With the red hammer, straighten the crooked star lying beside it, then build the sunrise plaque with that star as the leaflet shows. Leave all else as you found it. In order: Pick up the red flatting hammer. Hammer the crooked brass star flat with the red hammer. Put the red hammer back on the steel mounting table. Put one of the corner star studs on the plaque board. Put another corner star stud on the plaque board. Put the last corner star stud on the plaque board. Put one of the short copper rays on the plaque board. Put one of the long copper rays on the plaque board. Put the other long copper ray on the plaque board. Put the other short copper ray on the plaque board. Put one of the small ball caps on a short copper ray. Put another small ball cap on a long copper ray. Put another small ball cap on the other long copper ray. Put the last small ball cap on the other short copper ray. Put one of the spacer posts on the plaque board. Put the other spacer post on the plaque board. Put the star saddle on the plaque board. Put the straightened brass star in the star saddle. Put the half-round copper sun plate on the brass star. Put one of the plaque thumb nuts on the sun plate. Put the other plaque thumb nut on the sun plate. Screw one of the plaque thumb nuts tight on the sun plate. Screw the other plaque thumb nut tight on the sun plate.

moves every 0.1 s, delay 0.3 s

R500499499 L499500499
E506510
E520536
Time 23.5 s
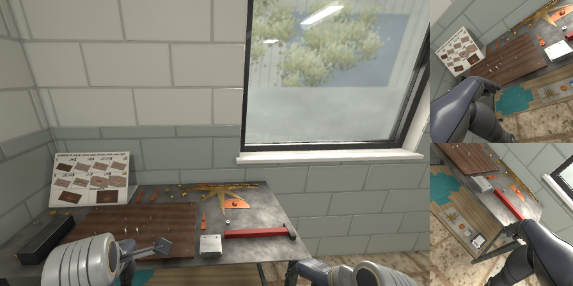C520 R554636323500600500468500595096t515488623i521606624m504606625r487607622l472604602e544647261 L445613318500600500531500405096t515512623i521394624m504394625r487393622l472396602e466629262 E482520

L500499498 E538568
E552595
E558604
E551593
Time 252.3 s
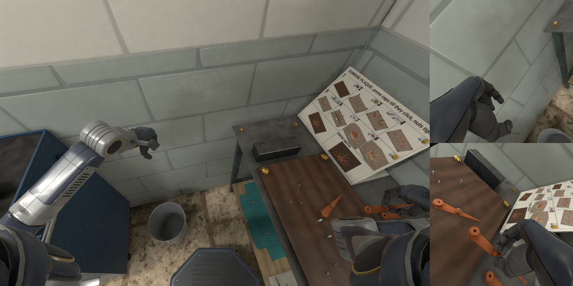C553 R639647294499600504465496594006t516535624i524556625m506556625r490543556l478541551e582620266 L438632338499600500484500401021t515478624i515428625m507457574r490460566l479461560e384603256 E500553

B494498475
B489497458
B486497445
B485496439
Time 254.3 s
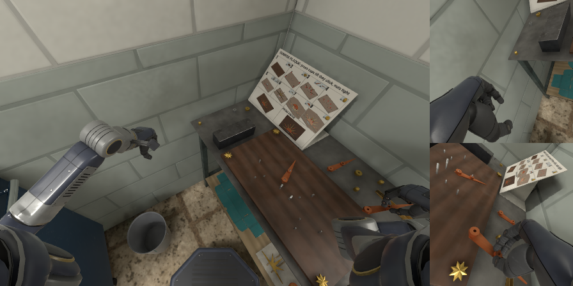C553 R638647296499600504463496593006t516535624i524556625m506556625r490543556l478541551e581621267 L438632339499600500484500401021t515478624i515428625m507457574r490460566l479461560e384603256 E500553

R462502544501480501500
R459502543500479501500
R456502540500480501500
R453501538501480502500
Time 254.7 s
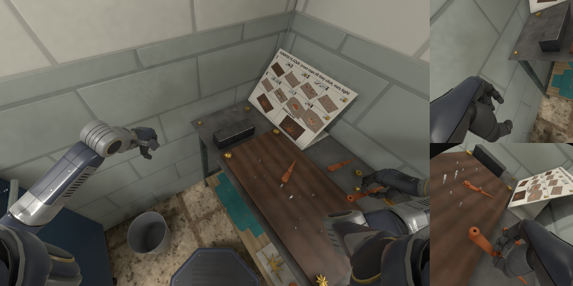C553 R625648312497600503442495581006t516535624i524556625m506556625r490543556l478541551e577621271 L438632338499600500484500401021t515478624i515428625m507457574r490460566l479461560e384603256 E500553

R451502535500480502500
R449502532500480502500
R447502528500479502500
R445502525500479501500
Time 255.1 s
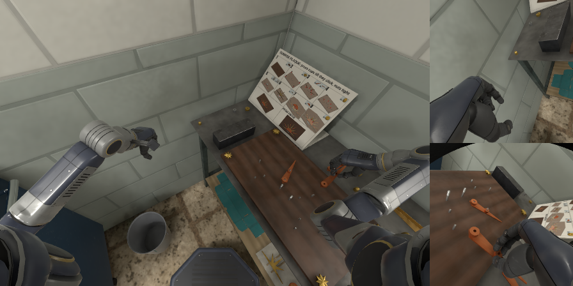C553 R604649329494600501420495559006t516535624i524556625m506556625r490543556l478541551e571621276 L438632338499600500484500401021t515478624i515428625m507457574r490460566l479461560e384603256 E500553

R443502521500480501500
R443502517500480502500
R442502514500479502500
R442502511500480502500
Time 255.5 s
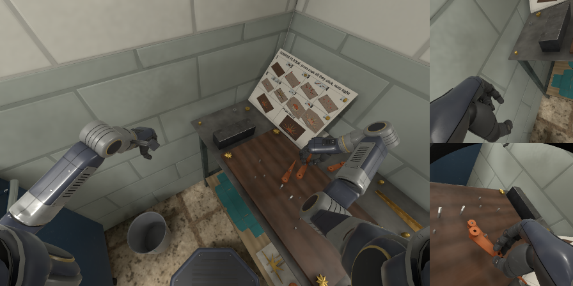C553 R580651340493600498405494531006t516535624i524556625m506556625r490543556l478541551e564620280 L438632338499600500484500401021t515478624i515428625m507457574r490460566l479461560e384603255 E500553

R445502507500482501500
R451501504500484501500e482496509
R463501502499487501500
R476500501499491501500
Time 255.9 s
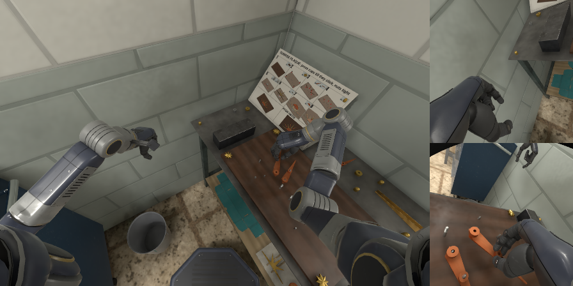C553 R555652345492600495400492501006t516535624i524556625m506556625r490543556l478541551e557619284 L438632338499600500484500401021t515478624i515428625m507457574r490460566l479461560e384603255 E500553

R489499500500496501500
R497499499
hold
hold
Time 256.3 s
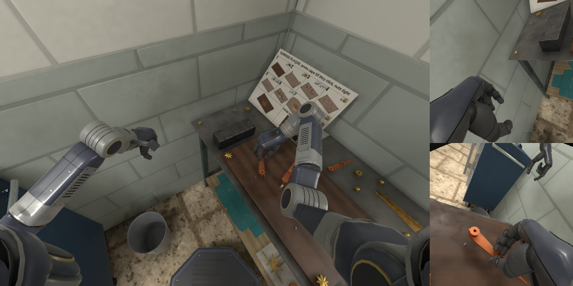C553 R543653346492599493401491487006t516535624i524556625m506556625r490543556l478541551e553618286 L438632338499600500484500401021t515478624i515428625m507457574r490460566l479461560e385604255 E500553

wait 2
R502500499
hold
R501499500
hold
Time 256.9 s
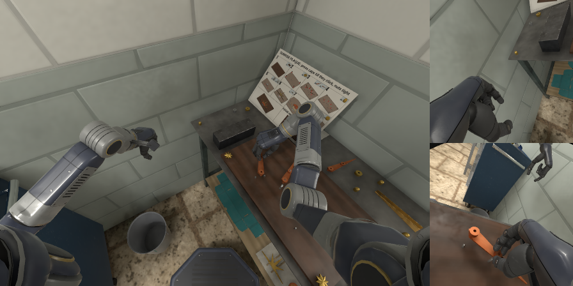C553 R543653346491599493401491487006t516535624i524556625m506556625r490543556l478541551e553618286 L438632338499600500484500401021t515478624i515428625m507457574r490460566l479461560e385604255 E500553

hold
R500499499500496499500
R500499499499492499500
R500498499499488499500e509491510
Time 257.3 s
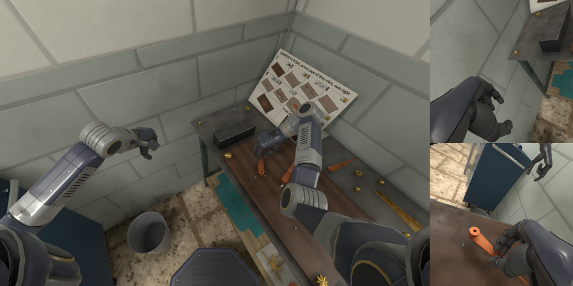C553 R543653346491599493401491487006t516535624i524556625m506556625r490543556l478541551e553618286 L438632338499600500484500401021t515478624i515428625m507457574r490460566l479461560e385604255 E500553

R501498500499486498500t500517494i497489496e516490510
R501499499499488498500
R501499499499492499500e510492506
R500499499500496500500
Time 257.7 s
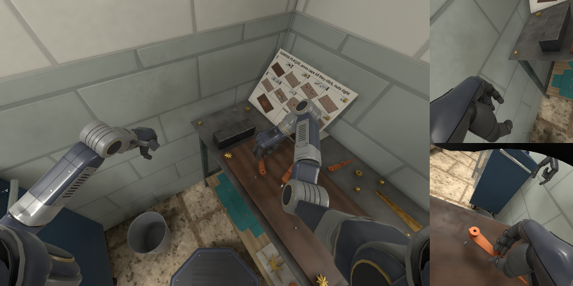C553 R543653346494599491404492474006t516535624i524556625m506556625r490543556l478541551e557615290 L438632338499600500484500401021t515478624i515428625m507457574r490460566l479461560e385604255 E500553

hold
hold
hold
R500503500498498501500
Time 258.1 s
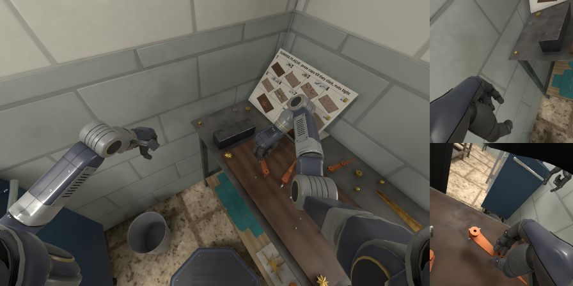C553 R544653346497599490407493464006t516535624i523556625m506556625r490543556l478541551e560613291 L438632338499600500484500401021t515478624i515428625m507457574r490460566l479461560e385603255 E500553

R500507501496497501500
R500506501
R500504499
R500502498
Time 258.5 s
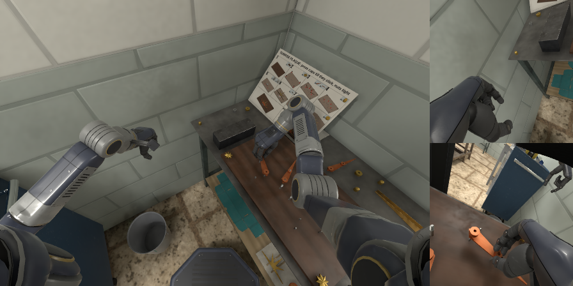C553 R544654347496599487408491462006t516535624i523556625m506556625r490543556l478541551e560611293 L438632338499600500484500401021t515478624i515428625m507457574r490460566l479461560e385603255 E500553

R500502498
R500502499
R500502499
hold
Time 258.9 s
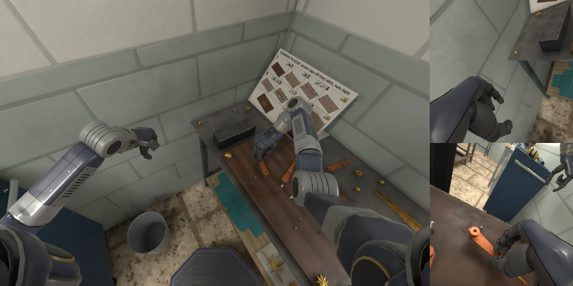C553 R544656347496599486408491462006t516535624i523556625m506556625r490543556l478541551e560611293 L438632338499600500484500401021t515478624i515428625m507457574r490460566l479461560e385603255 E500553

hold
R501499499
hold
hold
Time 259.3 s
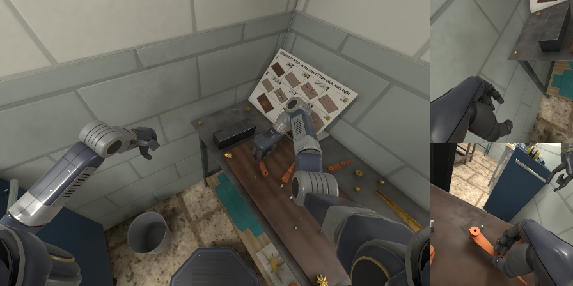C553 R543657347496599486408491462006t516535624i523556625m506556625r490543556l478541551e560611293 L438632338499600500484500401021t515478624i515428625m507457574r490460566l479461560e385603255 E500553

R501500499500499501500
R501501499500498501500
R501502499
R501504499
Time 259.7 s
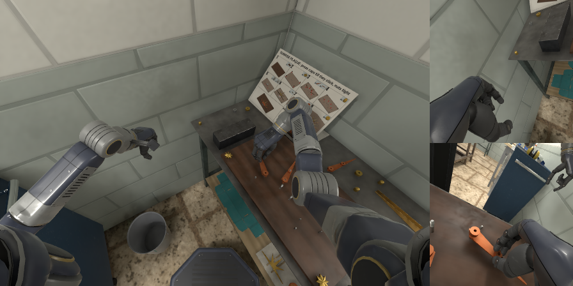C553 R544657347496599486408491461006t516535624i523556625m506556625r490543556l478541551e560611293 L438632338499600500484500401021t515478624i515428625m507457574r490460566l479461560e385603255 E500553

R501503499
R501503499
R501503499
R501503499
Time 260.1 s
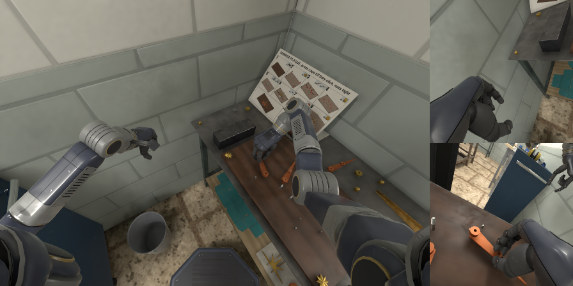C553 R544658347496599486409490460006t516535624i523556625m506556625r490543556l478541551e560611294 L438632338499600500484500401021t515478624i515428625m507457574r490460566l479461560e385603255 E500553

hold
hold
hold
R501503500
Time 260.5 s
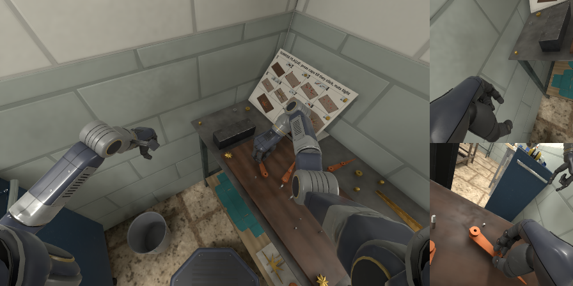C553 R544660347496599486409490460006t516535624i523556625m506556625r490543556l478541551e560611294 L438632338499600500484500401021t515478624i515428625m507457574r490460566l479461560e385603255 E500553

R501506500501500499500
R501505499
R501503499
hold
hold
